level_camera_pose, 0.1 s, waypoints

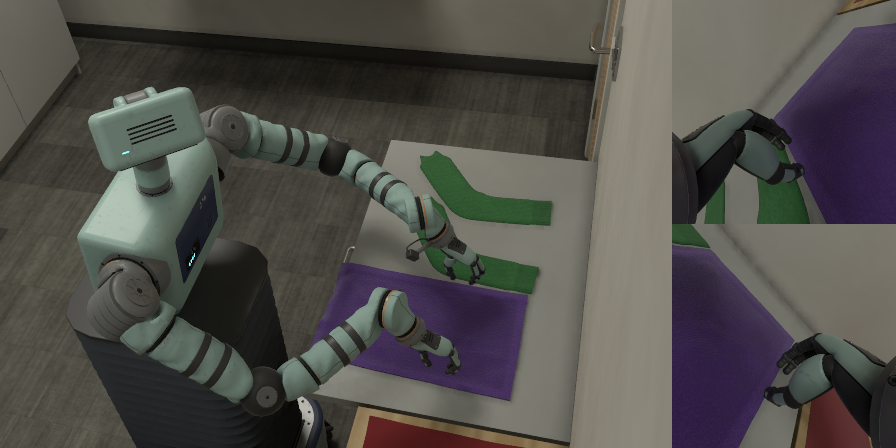R 69 1488 982, 0 100 -1, 95 0 -31, 30, tips 13 18 104, 18 61 105, 4 61 105. L 141 1487 1209, 0 100 0, -95 0 30, 30, tips 13 -18 104, 18 -60 105, 3 -61 105. Base. Camera 2320, -7 73 68, 100 10 0
R517872496500600499595500469030t500500500i500500500m500500500 L535872552500600500405500530030t500500500i500500500m500500500 B500500500

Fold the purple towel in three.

R518881495501600499595499470029 L536881553500600500405500531030t500498500m500501500 B500499500
